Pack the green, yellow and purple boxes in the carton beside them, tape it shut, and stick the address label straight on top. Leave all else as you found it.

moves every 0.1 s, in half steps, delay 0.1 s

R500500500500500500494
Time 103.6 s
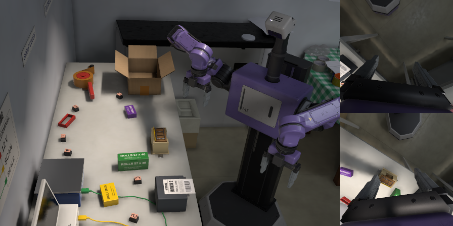C535 R540726599500600500577500436094e521688679 L606735495500600500577500436094e677679541

R481510485499506501500
R450526464497514506495
R420542443495522507500
R405550433495526510494e481520455
R402552430494528508500e479522451
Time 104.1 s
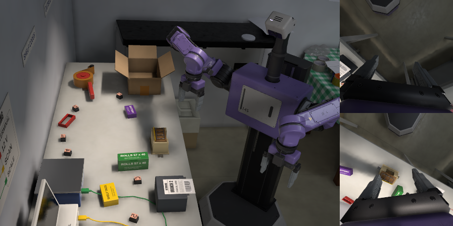C535 R532731593498600499571501430077e520689676 L607735495500600500577500436094e677679541

R402552430494528511495e481524447
R404550431494528511500e485522446
R404550431494528511500
R402550430493528510500
R402552430493528510500
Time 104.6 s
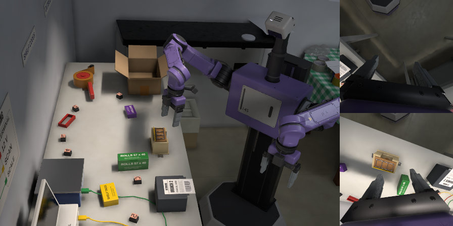C535 R512741578491599497555502417072e517694664 L606735495500600500577500436094e677679541

R402552430491528511500e496528433
R402550430492528512500e497534429
R402550430492528512500
R402550430494528511500
R404550431494528511500
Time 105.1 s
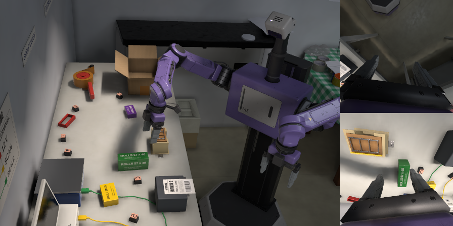C535 R491752563483598495537502407072e517699649 L606735495500600500577500436094e677679541

R404550431494526511500
R423540446493522510500
R453524467
hold
hold
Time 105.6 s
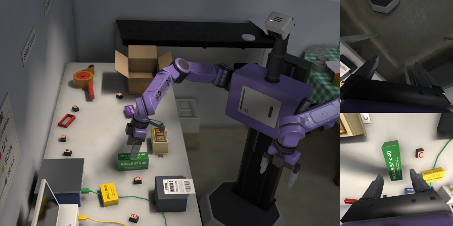C535 R476761551477597495522500402072e521708631 L606735494500600500577500436094e677679541

hold
R500504500
R503528506500504500500e488510511
R507554513500508500500e482514516
R507572513e482520516
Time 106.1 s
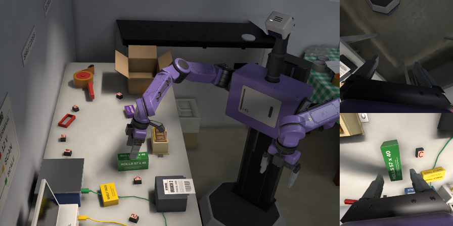C535 R476763551477597495520500402072e521709632 L607735494500600500577500436094e677679541

R504570507e487522509
R503560503500502500500
R503546500
R500530500
R500518500
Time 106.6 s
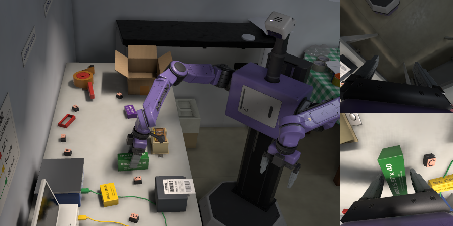C535 R477776553476597496517500402072e518713634 L606735494500600500577500436094e677679541

hold
hold
R500500500
R500500500500500500460
hold
hold
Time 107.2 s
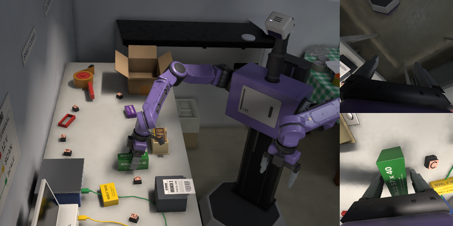C535 R476777553476597496518500402070e518714633 L606735494500600500577500436094e677679541

hold
R500478500
R500436500
R500394500
R503370500e517458498
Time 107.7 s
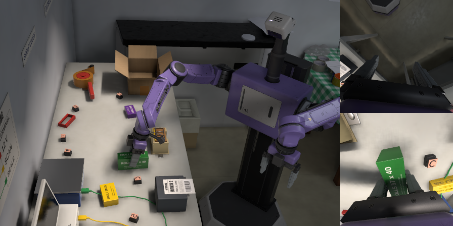C535 R476775553476597496518500402047e518712633 L606735494500600500577500436094e677679541

R503364500e522462491
R501366501e526466484
R499368501e534468474
R500370500
R501390501
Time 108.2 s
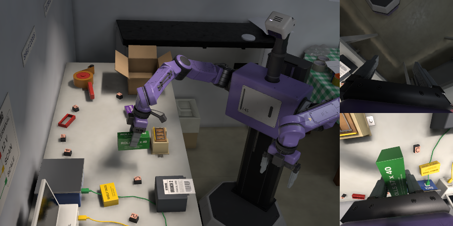C535 R476747553477597496518500402047e523704631 L606735495500600500577500436094e677679541

R503432500
hold
hold
hold
hold
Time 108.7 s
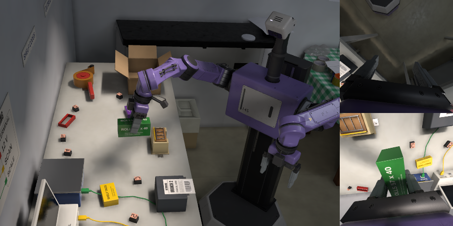C535 R477733553476597496518500402047e529701626 L606735494500600500577500436094e677679541

B501500498
B502500492
B504500482
B507500470
R496500504 B509500460
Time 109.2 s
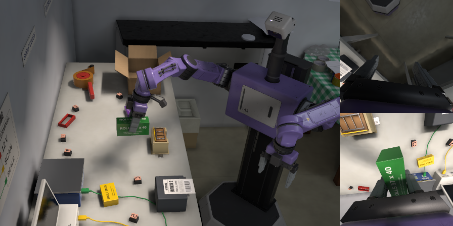C535 R475733555476597496515500401047e528701628 L603735494500600500575500434094e674679539

L496500501 B511499452
L496500502 B513499444
R499498504 B516499437
B517499430
B518499424
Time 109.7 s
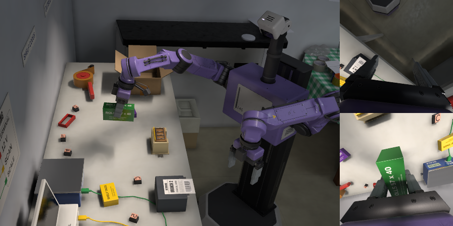C535 R457733581476597500498500400047e522701643 L573735499500600500563500422094e651679530

L498498503 B519499419
B520498416
R501498503 B521498413
B521498413
B521498414
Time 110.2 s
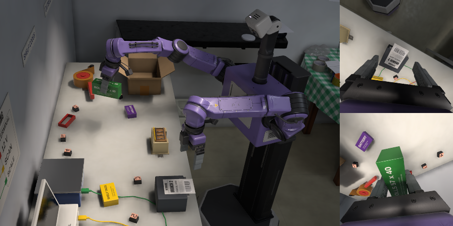C535 R440733629477597507470500405047e520701670 L527735516500600500538500407094e611679524

B520498415
B520498418
B519498422
B518499426
R502498498 B516499432
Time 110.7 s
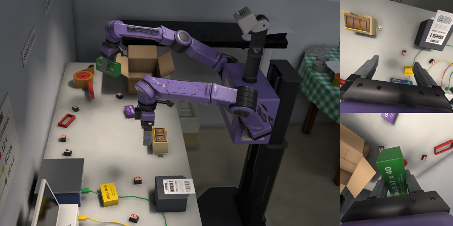C535 R436733680480597513443500418047e525701696 L487735547500600500509500400094e570679530

B515499439
L504500498 B513499446
R502498498 B511499455
L501500496 B508499465
R501496496 B506499475
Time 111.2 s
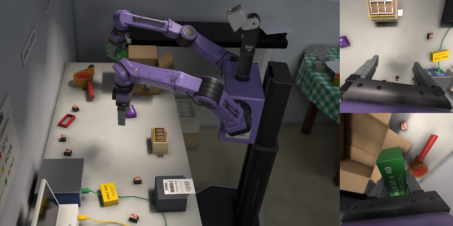C535 R443733716484597517427500431047e534701713 L466735575500600500488500401094e543679542

R501496496 L503498495 B503500485
R501496494 L503498495
hold
hold
hold
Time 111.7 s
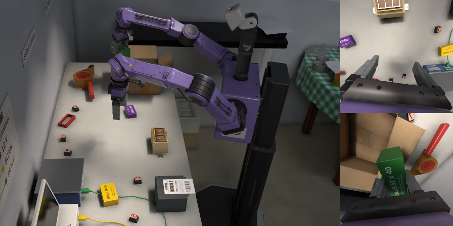C535 R446733723484597518424500435047e536701716 L462735582500600500483500401094e537679545

hold
R521498512500516500500 L502514461500516500497
R539498520500532500500 L503530421500530500494
R553498527500546500500 L504544387500542500500
R557496525500548500500 L505546380500546500500e516552415
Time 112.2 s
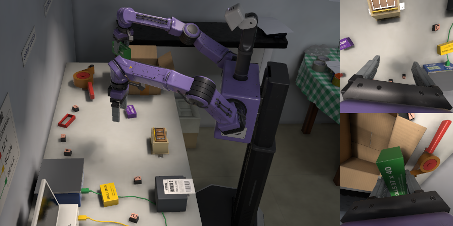C535 R448733725486597519419500441047e538699719 L462737577500600500476500403088e538681541

R564502531500548500500 L504546378500546500500e517558417
R574512537500548498500 L503546381500546500495e517564420
R576534541500548498500 L503546383498546500500
R569556536500548498500 L505546382498546500500
R551582526500538498500e533510548 L505546380498546500500
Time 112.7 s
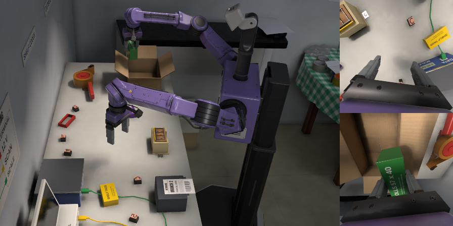C535 R462735732493597523404500472047e548693730 L463747552500600501445500416083e542693523

R532600516500524498500e519524541 L502548379500546500500
R516612507e506534536 L501548381500546500500
R507614503500504500500e500534527 L503546381498546500500
R502614500e492536520 L503544381498546500500
R502610500e489538517 L505544380498546500500
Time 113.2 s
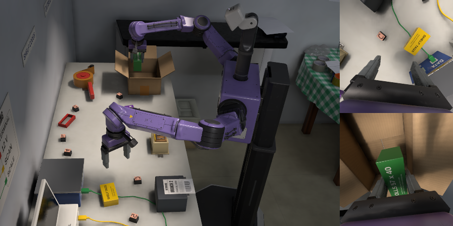C535 R469756736498597524400501490047e552697739 L464757526500600501420500440083e547706513

R502594500 L502546379498546498500
R502572500 L502544385498542500500
R500542500 L502530418498530500500
R500522498500500500510
R500508500500500500507 L501502487
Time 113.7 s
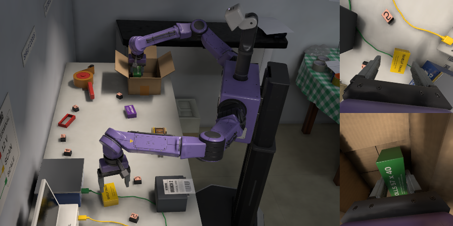C535 R469775736498597524400500490047e550704741 L464766502500600501405500467083e548715509

hold
hold
hold
hold
R502454500 L486500503
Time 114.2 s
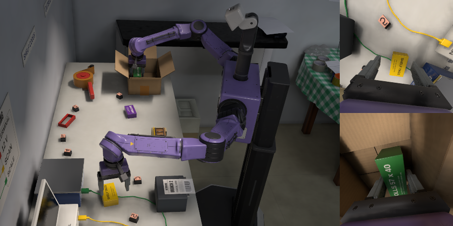C535 R469776736498597524400501490054e550704741 L465767501500600500405500469083e548716508

R502406500e515468495 L475500507
R500366500e518456488 L475500507
R499358496e514456481
R499364478498498500500e506454470 L494498501500498500500
R498372453496498499505e499454459
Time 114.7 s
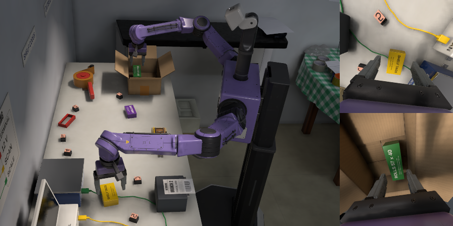C535 R469755736498597524400500490054e552698739 L461767502500600500405500469083e545713511

R499398418494496499500e492458453
R497424392491494498506e486466446
R499452371491492498500e482472445
R498468361489492496504e477478442
R498482357489494496500e475484442 L502500500
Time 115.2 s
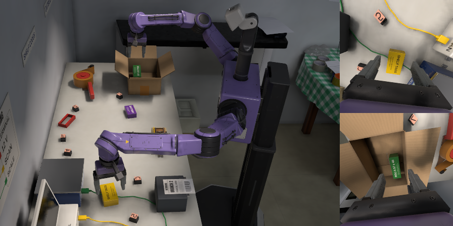C535 R469736716498598519401500486066e551689730 L461766502500600500405500468083e544713511

R497492355487494499503e473490440
R497498355487494499500e472494438
R497504355487492499504e472498437 L500500500
R498516359487492499500e470502437
R497532364487492499500e469512441
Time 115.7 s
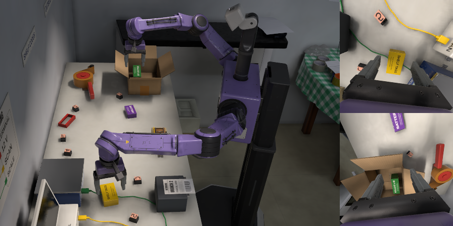C535 R469735685499599511402501481073e546687717 L461766502500600500405500468083e544713511

R497560376489494498500e469522452
R498582390489494498500e467530460
R498602404492496500500e467536468
R498612415492496500500e467540472
R499618418492496500500e465546471
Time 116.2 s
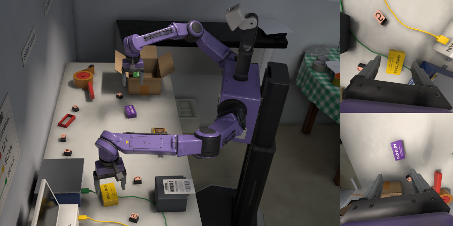C535 R468750660500600504403501477073e539691706 L461767502500600500405500468083e544713511

R500614424492496500500e469546470
R499582447e479534478
Re490518490
R499512494
hold
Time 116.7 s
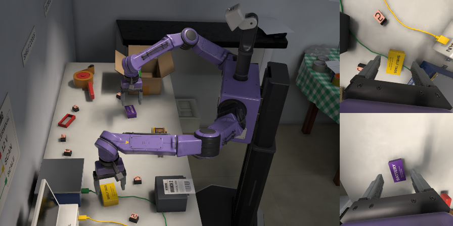C535 R468768648501600500403500475073e533699700 L461767501500600500405500468083e544713511

hold
R494530510500492500500 L500536500
R489560517500488502500 L500568500
R491574516500488502500 L500582500
R494564510e488528509 L498564500
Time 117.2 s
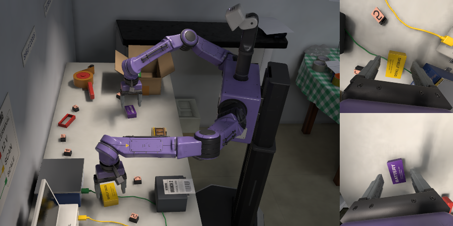C535 R467773650500600500404500471073e532701700 L461773502500600500405500468083e544714511

R498540502 L498540502
R502522502 L502522502
R502508500500500500500
hold
hold
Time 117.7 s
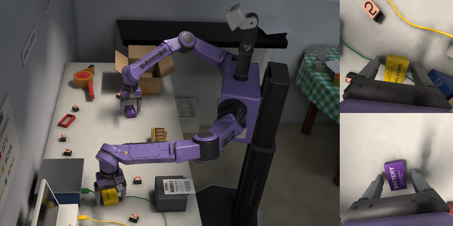C535 R467781650499600500405499469073e531705702 L461781502500600500405500469083e544717510

R500500500500500500460 L500500500500500500460
hold
hold
hold
R500492502 L500492500
R500456502 L500456500e502496500
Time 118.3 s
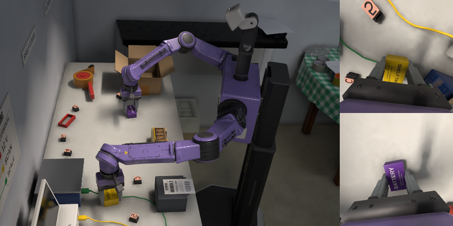C535 R467781650500600500405500469044e531705701 L461781502500600500405500469054e544717510

R500414500 L500414500
R500380500e519458494 L500380500
R502368500e520458489 L502366502
R502368502e519462486 L500364502
R500370500e518462480 L498366502
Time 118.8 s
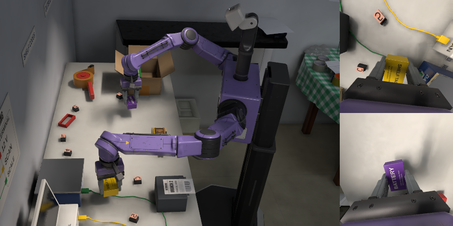C535 R467764650499600500405499469044e534699701 L461764501500600500405500468054e544713511

R500370500e516466472 L498368500
R502376500e516472468 L500374500
R502412502 L502410502
R502454502
L500486502
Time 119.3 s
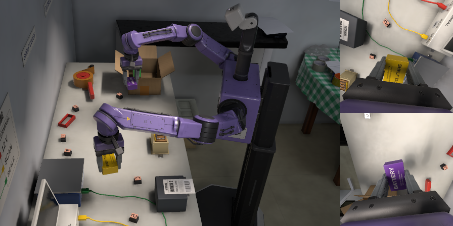C535 R467738650499600500405499469044e537692696 L461738502500600500405500469054e541702518

hold
hold
B500500499
B503500491
B507500475
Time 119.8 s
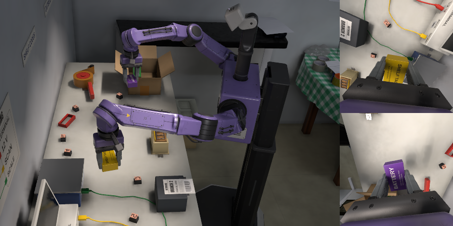C535 R467736650500600500405500469044e538692695 L461736502500600500405500469054e540701519

L497500503 B512500457
R496502507 L494500508 B516499442
L494498508 B519499432
R500500506 L498498507500502500500 B520499427
B520499430
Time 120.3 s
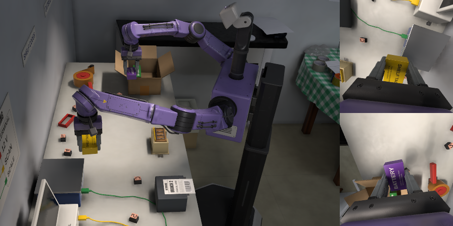C535 R466736673500600500401500484044e542692707 L436736527500600500401500484054e518701532

B518499437
B515499449
B510500465
L504498495 B505500483
R503496493 L505498492
